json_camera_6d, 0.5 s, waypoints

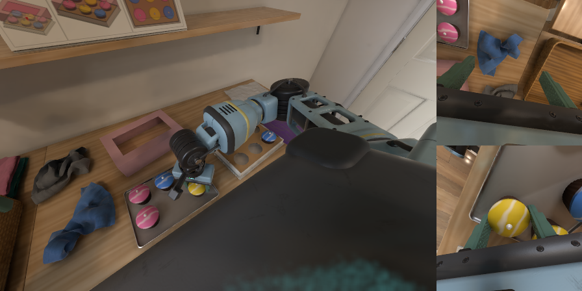R -71 140 499, -1 64 77, -98 -14 11, 62. L -416 127 224, 0 64 77, -81 45 -37, 110. Base. Head -35 50. Camera 510, 0 -64 -77
{"right": {"position": [-0.071, 0.140, 0.499], "rotation": [-0.181, 0.756, -0.629, -0.984, -0.144, 0.109], "gripper": 0.062}, "left": {"position": [-0.416, 0.127, 0.224], "rotation": [0.581, 0.623, -0.524, -0.814, 0.448, -0.370], "gripper": 0.110}, "base": [0.000, 0.000, 0.000], "head": [-0.611, 0.873]}

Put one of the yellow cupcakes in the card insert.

{"right": {"position": [-0.071, 0.118, 0.472], "rotation": [-0.181, 0.755, -0.630, -0.983, -0.144, 0.109], "gripper": 0.057}, "left": {"position": [-0.416, 0.127, 0.224], "rotation": [0.574, 0.628, -0.525, -0.819, 0.441, -0.368], "gripper": 0.110}, "base": [0.000, 0.000, 0.000], "head": [-0.610, 0.873]}
